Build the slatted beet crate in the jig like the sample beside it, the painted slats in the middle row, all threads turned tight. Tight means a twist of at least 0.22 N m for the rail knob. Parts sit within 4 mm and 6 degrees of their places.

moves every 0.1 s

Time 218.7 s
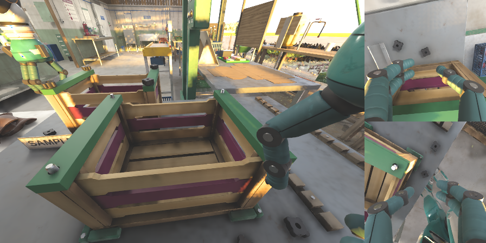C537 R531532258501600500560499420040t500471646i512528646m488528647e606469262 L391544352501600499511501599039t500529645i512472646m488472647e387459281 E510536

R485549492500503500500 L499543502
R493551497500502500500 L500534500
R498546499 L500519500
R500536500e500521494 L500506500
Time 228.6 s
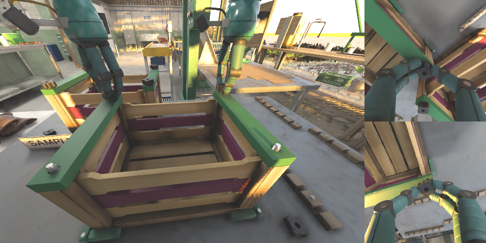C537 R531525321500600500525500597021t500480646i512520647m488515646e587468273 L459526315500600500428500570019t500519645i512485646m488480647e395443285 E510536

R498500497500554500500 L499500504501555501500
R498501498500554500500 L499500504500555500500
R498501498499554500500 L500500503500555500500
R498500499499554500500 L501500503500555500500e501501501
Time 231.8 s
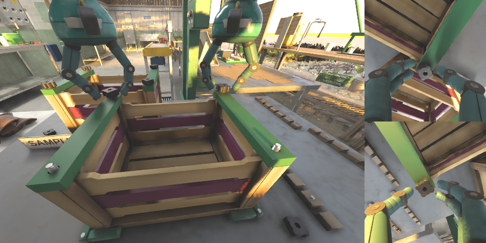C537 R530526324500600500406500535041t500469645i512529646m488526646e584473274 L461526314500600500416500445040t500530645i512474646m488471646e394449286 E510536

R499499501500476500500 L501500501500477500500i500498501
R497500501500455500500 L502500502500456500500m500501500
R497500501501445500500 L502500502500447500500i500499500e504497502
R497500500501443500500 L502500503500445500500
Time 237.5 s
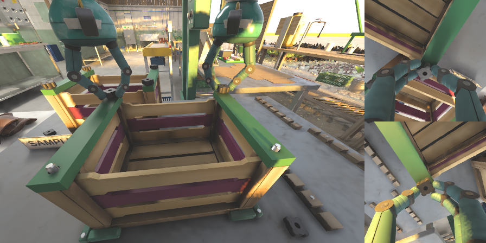C537 R531526324500600500407500537019t500483646i512521646m488517646e585472274 L461527314500600500415500448020t500519646i512484646m488480647e394449286 E510536

Rt500499500i500501501 Lt500507500i500491501m500495500
R499501500t500498500i500502501m500502500 L500500501500499500500t500510500i500488500m500493500
R499501500500496500500t500497500i500504500m500504500 L500500500500495500500t500509500
R498501500500476500500t500496500i500505500m500505500 L501500501500476500500t500505500
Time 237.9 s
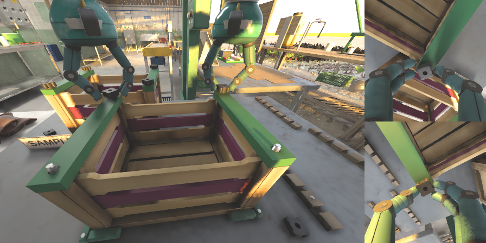C537 R530526324500600500405500531024t500480646i512524647m488519646e585472274 L461527314500600500419500441038t500529646i512474647m488473647e394449286 E510536

R497500501500455500500t500489500i500507500m500508501 L502500502500456500500e502495501
R497499501500446500500t500491500i500503500m500507501 L503500502500447500500
R497500500500444500500 L503500502500445499500
R497500500501444500500m500503500 L501500503500444499500
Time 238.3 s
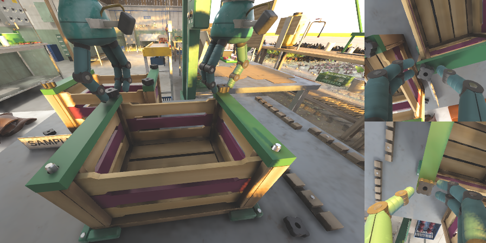C537 R529526324500600500412500452039t500471646i512528647m488526647e583471274 L463527315500600500485500401040t500530646i512472646m488473647e396448287 E510536

R497500499501444500500 L500500503500444500500e502497501
R498499498500444500500 L500500503500444500500
R498500497500444500500m500501500 L500500503500444500500
R498500497501444500500 L498500503500444500500
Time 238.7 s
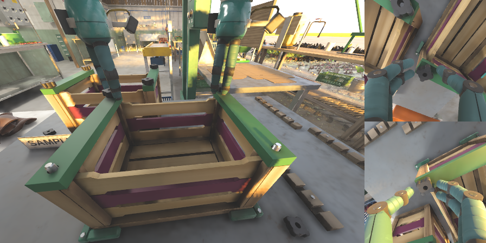C537 R528526323500600500477500403040t500471646i512528647m488528647e583469275 L462526317500600500564500423040t500530646i512472646m488472647e396447287 E510536

R499500497500443500500 L498500502500444500500e500496499
R500500497500443500500 L497500502500444499500
R501500497500444500500 L497500502500444499500
R502501497500444500500 L497501501500444500500
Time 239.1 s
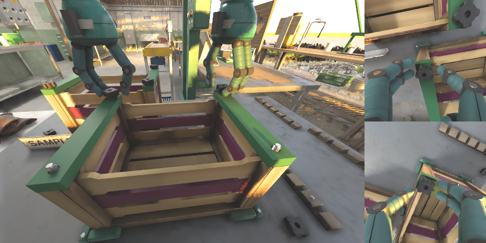C537 R528526322501600500558499419040t500471646i512528647m488528647e584468274 L461527317500600500600500497040t500530646i512472646m488472647e396447287 E510536

R502500497501444500500 L497500501500445500500e500495499
R502500497501444500500 L497500500500445500500
R503500498500444500500 L497500499500444500500
R503499499500444500500 L497500497500444500500
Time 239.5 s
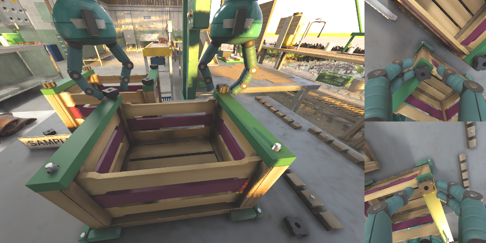C537 R529526321501600500599499490040t500471646i512528647m488528647e586468274 L460527317500600500569500572040t500530646i512472646m488472647e395445286 E510536

R503500500500444500500 L498500497500444500500e499496498
R503500501500443500500 L498500498500444500500
R504500501500443500500t500505500i500495500m500496500 L499500497500444499500t500495500i500504500m500505500
R503501501500444500500t500506500i500494500m500495500 L499501496499444499500t500494500i500505500e500497499
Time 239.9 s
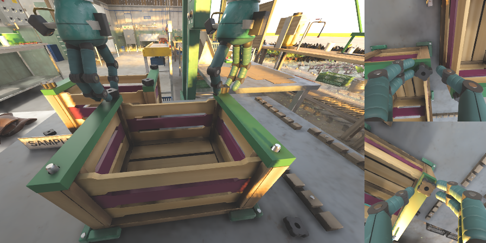C537 R530526321500600500573500568036t500473646i512526647m488526647e587467273 L459527316500600500492500600036t500527646i512474646m488474647e395445285 E510536

R502500502500448500500t500506500i500494500m500495500 L500500497500448500500t500494500m500501500e501495500
R501500502500467500500t500506500i500499500m500495500 L501499499500468500500t500494499i500505500m500499499
Rm500495500 L500500500500488500500t500495500i500505501
Rt500503499i500496499m500498500 L500499501500498500500t500499500i500501500m500501500
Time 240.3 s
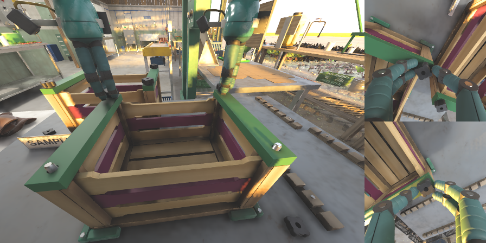C537 R531525321501600500541500591025t500479646i512524647m488520647e587466274 L459526315500600500454500589027t500520645i512479647m488474646e395443285 E510536

R500500499500500500500t500510496i500489497m500493498 Lt500493498i500505499m500508499
Rt500502500i500498500m500499500 Lt500499500i500502500m500503500
R500500500500504500500t500506499i500496499m500495499 L500500500500504500500m500504500
R499500499500524500500t500509497i500493497m500494498 L500500501500523500500t500497499i500502499
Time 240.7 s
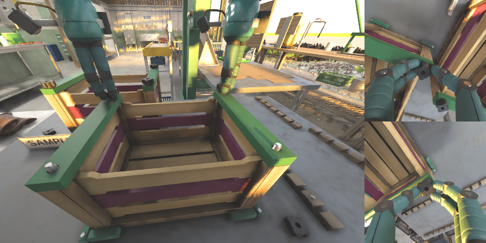C537 R531525321501600500547500588019t500483645i512521647m488516646e587466274 L459526315500600500460500592023t500519645i512481647m488478646e395443285 E510536

R498500498500545500500t500504498i500496498m500498499 L500500502500544500500t500490496i500507497m500507498
R498500499500554500500t500500499i500499500m500502501 L500500503500554500500m500506498
R497500499500556500500t500499500m500504501 L500500503500556500500t500496499i500501500m500503499e502501501
R497500499500556500500 L501500503500556500500t500499500m500504499
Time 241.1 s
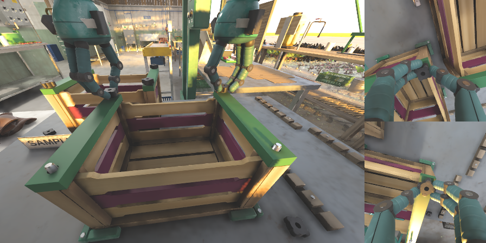C537 R530526321500600500596499527019t500483644i512522647m488517646e586467274 L459527317500600500538500592016t500515644i512486645m488478646e395445286 E510536

R497500500499556500500t500501500i500497499m500501500 L502500502501556500500m500504499
R497501501499557500500t500502500m500499500 L503500502501556500500t500500501i500498501
R496500501500557500500t500503500i500497499 L503500502500556501500t500501500m500503499e502500502
R497500502500556500500 L503500502500556501500
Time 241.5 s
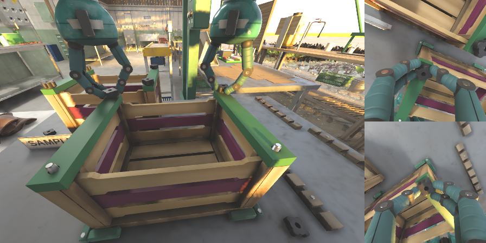C537 R528526321500600500584500446018t500483645i512521646m488516646e585468274 L461527317500600500594500533018t500517645i512484646m488478646e396446287 E510536

R497500502500556500500t500501499 L503500501500556500500m500502500
R498500502500557500500t500501500i500498500m500501501 L503500500500556500500t500499500
R499500503500557500500e497506500 L503500500501556500500t500498500e501500501
R499500503499556501500 L503500499500556500500t500497499i500501499m500502499
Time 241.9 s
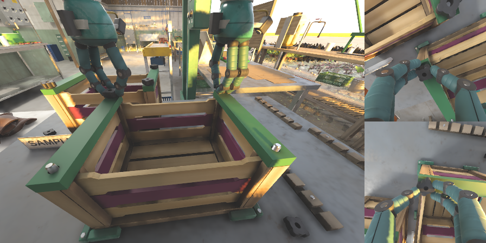C537 R528526322500600500515500401019t500483645i512521647m488517646e584469274 L462527317500600500588500452019t500517645i512484646m488479646e396447287 E510536

R500500503499556500500 L502500498500556500500t500496499m500503499
R500500503500556500500t500501499i500499499 L502500498500556500500t500497499i500501500
R501500503500556500500 L501500498500556500500m500502500e499500500
R502500502500557500500t500500499m500501500 L500500497500556500500
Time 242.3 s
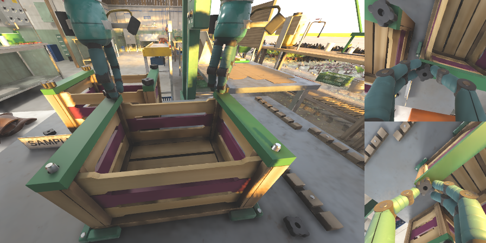C537 R528526324500600500436500423020t500482645i512521646m488517647e583470275 L463527316500600500522500403018t500517645i512485646m488479646e396448287 E510536

R503500502499557500500t500501500i500501500 L499500497500556500500
R503500502499556500500t500503499i500499500m500499499 L499500498500556500500t500498500i500499501m500501500
R503500501500556500500 L498500498500556500500e498499498
R503500499500556500500i500498500 L497500499500555500500t500499500i500498500m500499500
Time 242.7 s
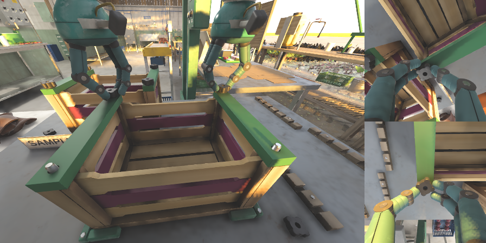C537 R530526324500600500400500497020t500482645i512521646m488517646e584472274 L462527314500600500442500418019t500518646i512484646m488479647e395449287 E510536

R503500499499553500500 L497500499500552500500
R501501499499533500500 L498501500500533500500i500499500
R500500499500512500500t500502500i500497499
Ri500498499
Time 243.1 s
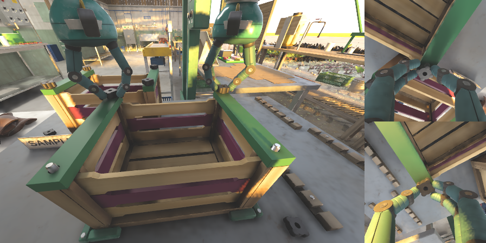C537 R531526324500600500407500537019t500482645i512521646m488517646e584473274 L461527314500600500415500447020t500518646i512483646m488479647e394449286 E510536

L500500501500500500500t500499500
Rt500503499
Rt500502499
Rt500501500i500499500 Lt500502500i500497500m500499500
R499500501t500499500i500501500m500501500 Lt500507500i500493500m500496500
Rt500497500i500502500m500503500 Lt500510500i500490500m500494500
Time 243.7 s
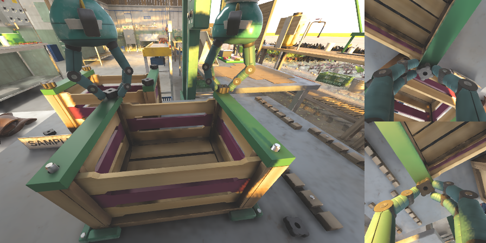C537 R530526324500600500407500537020t500482645i512521646m488517646e584473274 L461527314500600500415500447028t500522646i512479646m488476647e394449286 E510536

R499500500500496500500t500496500i500504500m500504500 L500500501500495500500t500509500
R499500500500476500500t500496500i500505500m500505500 L501500501500476500500i500495500
R498500501501455500500t500491500i500507500m500508500 L502499501500455500500t500502500e503496501
R497500501501446500500i500504500 L502500502500445500500m500499500
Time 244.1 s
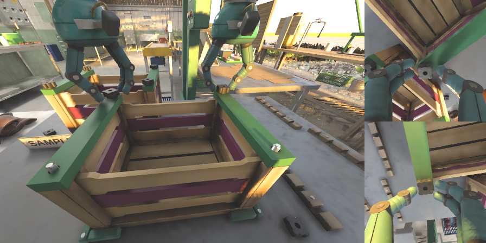C537 R530526324500600500400500492034t500474645i512527646m488524646e584472274 L462527315500600500447500415040t500529646i512473646m488473647e395449287 E510536

R497500500500444500500m500505501 L502500503500444500500
R497501499500444500500m500503501 L501501503500443499500
R497500499501444500500 L501500503500443499500e502496501
R498500498501444500500 L500500503500443500500
